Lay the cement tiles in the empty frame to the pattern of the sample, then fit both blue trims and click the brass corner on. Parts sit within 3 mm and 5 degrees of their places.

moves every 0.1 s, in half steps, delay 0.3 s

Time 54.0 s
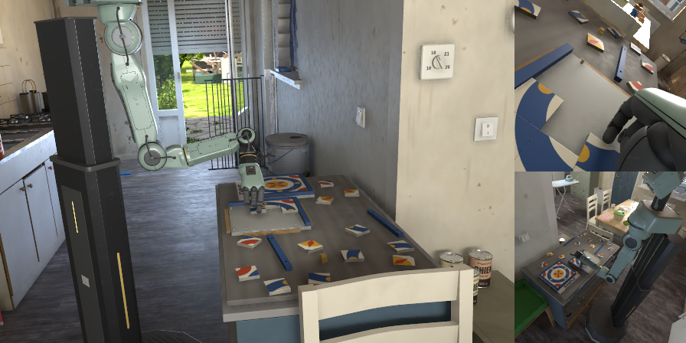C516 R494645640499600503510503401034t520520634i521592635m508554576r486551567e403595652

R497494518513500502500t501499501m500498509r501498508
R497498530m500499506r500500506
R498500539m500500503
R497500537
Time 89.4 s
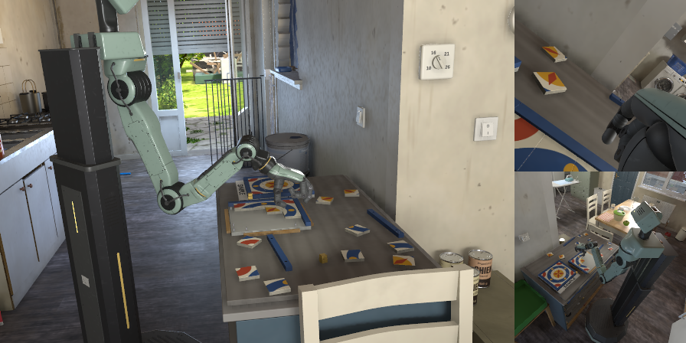C516 R528637628512599501599488509037t520517638i520594639m508552588r486548578e423631640

R579500577499508503500
R579500577499508498500
R579498577501508497500
R579498576501508497500
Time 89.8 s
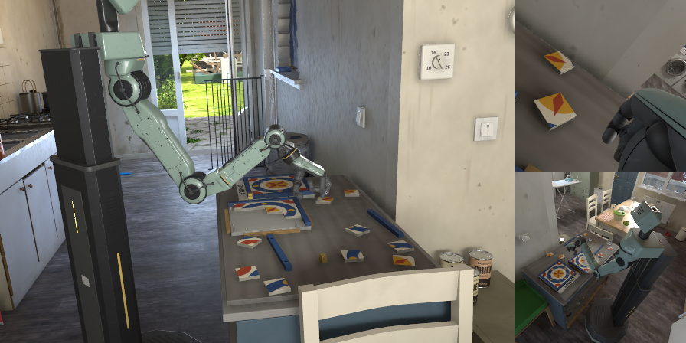C516 R545637644499600500600501504037t520518638i520595639m508552589r486548579e442623645

R579500576501508496500
R579500576499508496500
R578500574499506498500
R572508567501506497500
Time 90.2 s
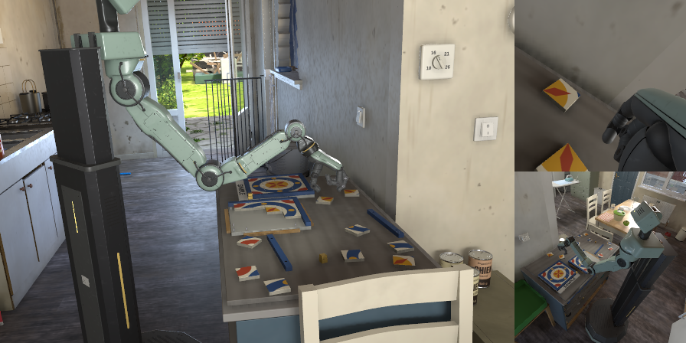C516 R562637660498600500600502498037t520518638i520595639m508552589r486548579e455614653

R563518558501506496500
R543520541501504496500
R526516523
R511510509501502497500
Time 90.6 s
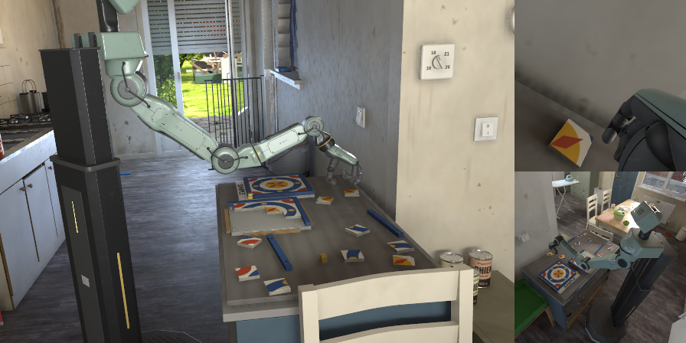C516 R579637676498600500600502493037t520518638i520595639m508552589r486548579e467601661

hold
hold
hold
hold
